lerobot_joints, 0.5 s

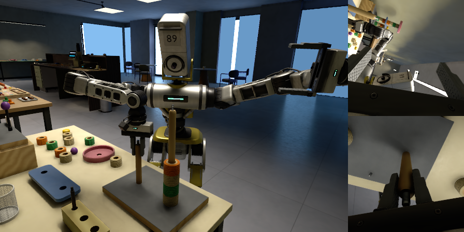R joints 110 38 -104 118 -77 82 81, 369 -118 164, 0 0 -100, -8 -100 0, 22. L joints -55 129 52 37 26 109 -160, 479 343 499, -1 -100 2, 14 2 99, 110. Torso joints 275. Base. Camera 1105 89 533, -96 -9 -28, -10 99 2
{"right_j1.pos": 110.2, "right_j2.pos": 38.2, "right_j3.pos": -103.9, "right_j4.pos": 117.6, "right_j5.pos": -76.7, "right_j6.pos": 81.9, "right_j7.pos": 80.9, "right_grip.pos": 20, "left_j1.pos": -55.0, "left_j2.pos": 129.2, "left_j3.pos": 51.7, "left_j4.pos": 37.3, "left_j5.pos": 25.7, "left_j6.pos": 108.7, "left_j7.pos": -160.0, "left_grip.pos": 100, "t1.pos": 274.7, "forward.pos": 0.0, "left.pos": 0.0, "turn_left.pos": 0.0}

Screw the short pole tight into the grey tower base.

{"right_j1.pos": 110.0, "right_j2.pos": 38.0, "right_j3.pos": -104.0, "right_j4.pos": 117.6, "right_j5.pos": -76.7, "right_j6.pos": 81.6, "right_j7.pos": 82.1, "right_grip.pos": 41, "left_j1.pos": -54.9, "left_j2.pos": 129.2, "left_j3.pos": 51.7, "left_j4.pos": 37.4, "left_j5.pos": 25.7, "left_j6.pos": 108.6, "left_j7.pos": -160.1, "left_grip.pos": 100, "t1.pos": 274.7, "forward.pos": -0.1, "left.pos": 0.0, "turn_left.pos": 0.0}
